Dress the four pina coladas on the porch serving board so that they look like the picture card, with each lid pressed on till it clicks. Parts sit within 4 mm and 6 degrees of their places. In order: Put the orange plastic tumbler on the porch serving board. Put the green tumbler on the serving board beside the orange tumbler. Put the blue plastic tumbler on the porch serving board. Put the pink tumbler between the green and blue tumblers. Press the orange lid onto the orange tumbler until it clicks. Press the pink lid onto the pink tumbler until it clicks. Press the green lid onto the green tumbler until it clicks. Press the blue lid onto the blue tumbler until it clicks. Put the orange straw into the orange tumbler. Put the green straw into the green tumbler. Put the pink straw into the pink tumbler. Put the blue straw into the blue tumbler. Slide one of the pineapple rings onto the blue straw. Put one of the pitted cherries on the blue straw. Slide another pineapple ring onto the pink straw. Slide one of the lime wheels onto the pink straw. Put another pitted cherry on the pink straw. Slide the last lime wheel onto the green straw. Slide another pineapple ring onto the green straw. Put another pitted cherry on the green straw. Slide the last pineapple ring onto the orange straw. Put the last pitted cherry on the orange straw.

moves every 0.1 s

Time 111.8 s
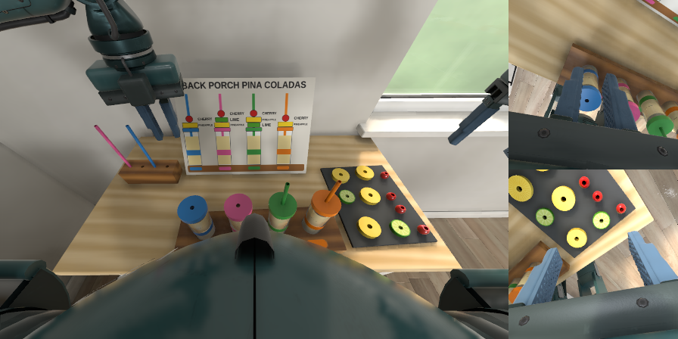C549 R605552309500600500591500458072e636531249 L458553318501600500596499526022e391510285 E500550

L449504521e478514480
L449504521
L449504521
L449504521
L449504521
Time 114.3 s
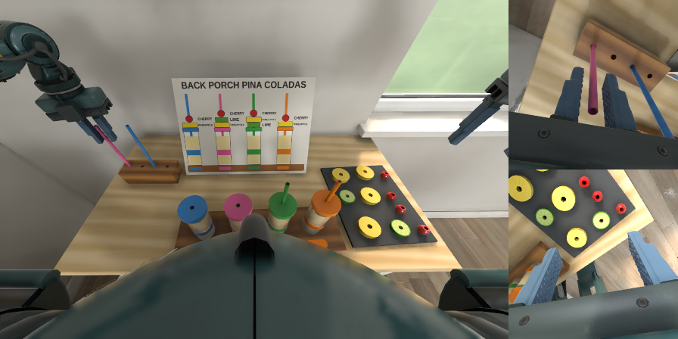C549 R605552309500600500591500458072e636531249 L402576341500600500597500526022e376527270 E500550

hold
hold
L500500500500500500478
hold
hold
hold
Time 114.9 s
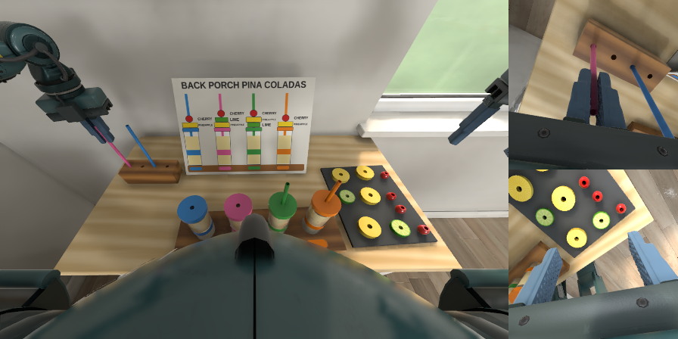C549 R605552309500600500591500458072e636531249 L402576341500600500597500526007e376527270 E500550

hold
hold
L500496500
L500490500
L500479500
L500466500e503487502
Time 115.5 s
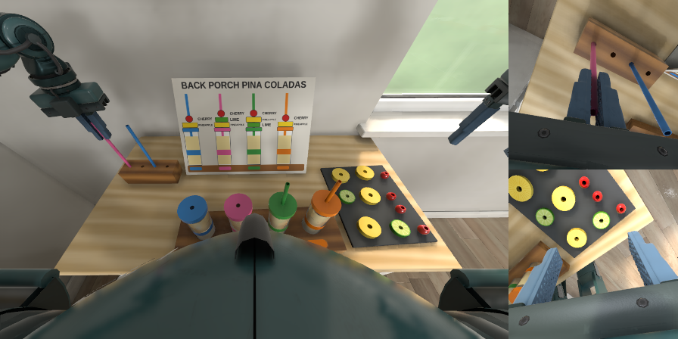C549 R605552309500600500591500458072e636531249 L402571341500600500597500526007e376526270 E500550

L503455499e505483504
L506450497e506482504
L513451493
L522454489
L532462484e507481502
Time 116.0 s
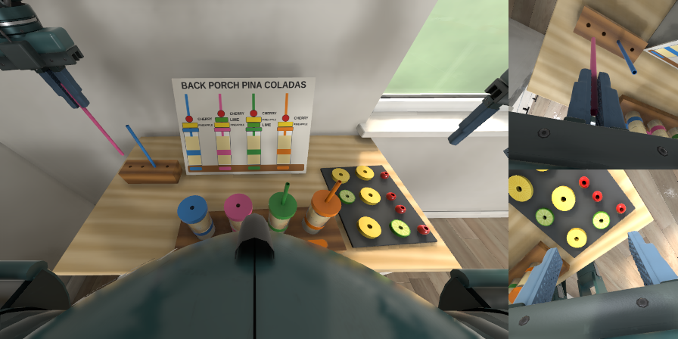C549 R605552309500600500591500458072e636531249 L407546338500600500596500526007e380517272 E500550

L540471480e507477499
L545479477e507476496
L547487475e508480499
L548493475
L549497475
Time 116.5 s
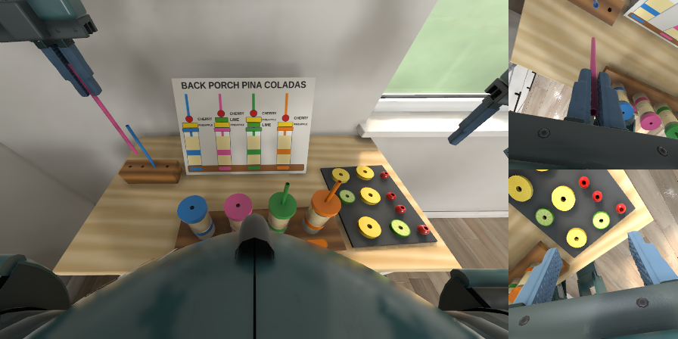C549 R605552309500600500591500458072e636531249 L431536326500600500596500526007e384506272 E500550

L549500475500500500500
L549501475e514485509
L549501475e517483510
L549501474e520483511
L549501474e523482512
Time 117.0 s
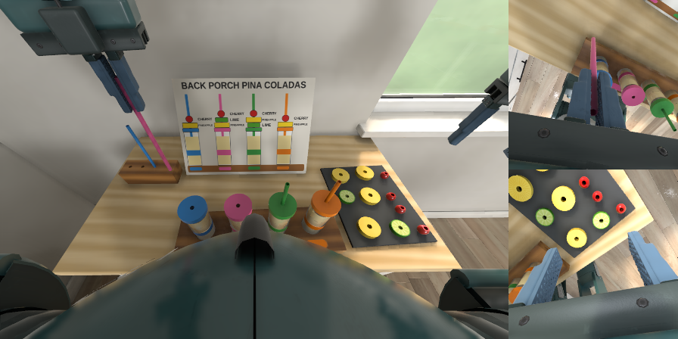C549 R605552309500600500591500458072e636531249 L457536312499600500596501527007e392498278 E500550

L550501475e527481513
L550501475e531480513
L550501475e534481513
L548500476e535482511
L544500477e535487512
